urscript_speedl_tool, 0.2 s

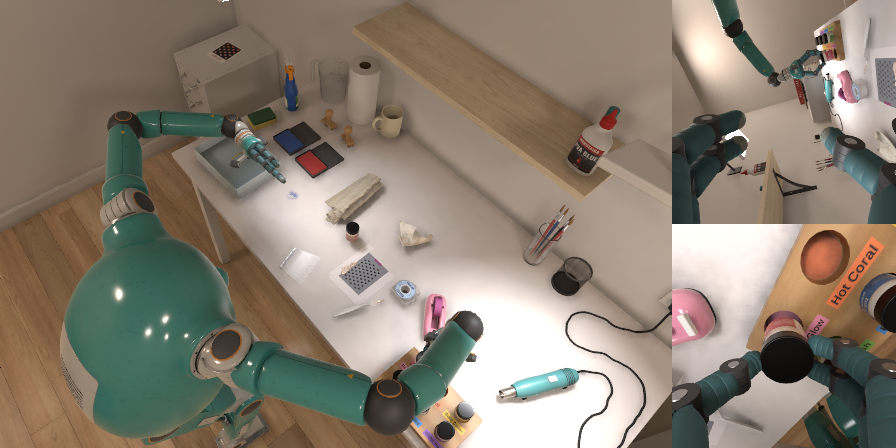R 262 1217 419, -21 98 4, -34 -3 -94, 33, tips 0 -24 144, 12 26 146, -12 25 146. L -141 1047 892, 64 0 -77, 26 94 21, 60, tips 0 39 146, 12 -38 146, -12 -38 147. Base. Camera 1305, 2 82 57, 100 -3 0

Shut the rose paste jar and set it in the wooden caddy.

speedl(in_tool([0.017, 0.001, 0.022, 0.00, 0.00, 0.00]), a=5) # right
rq_move(219) # right
set_thumb([0.000, 0.000, 0.000]) # right
set_index([0.000, 0.000, 0.000]) # right
set_middle([0.000, 0.000, 0.000]) # right
speedl(in_tool([0.000, 0.000, 0.000, 0.00, 0.00, 0.00]), a=5) # left
rq_move(135) # left
set_thumb([0.000, 0.000, 0.000]) # left
set_index([0.000, 0.000, 0.000]) # left
set_middle([0.000, 0.000, 0.000]) # left
set_base([0.000, 0.000, 0.00])
